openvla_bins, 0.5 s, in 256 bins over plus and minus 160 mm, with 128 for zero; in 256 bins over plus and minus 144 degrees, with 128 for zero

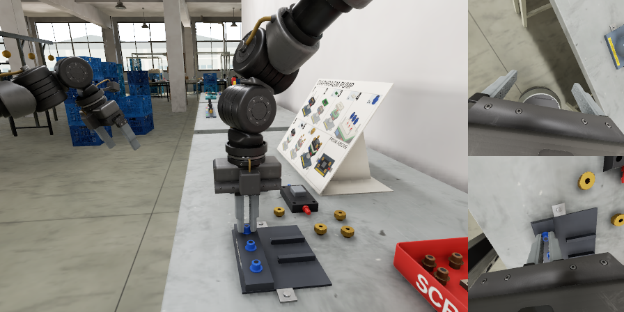R 23 123 501, 2 95 30, 99 -5 9, 11. L -307 -33 758, 34 78 52, 80 5 -59, 110. Base. Camera 298, -2 -96 -29

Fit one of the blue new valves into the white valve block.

128 84 136 128 128 128 0 128 128 128 128 128 128 255 128 128 128
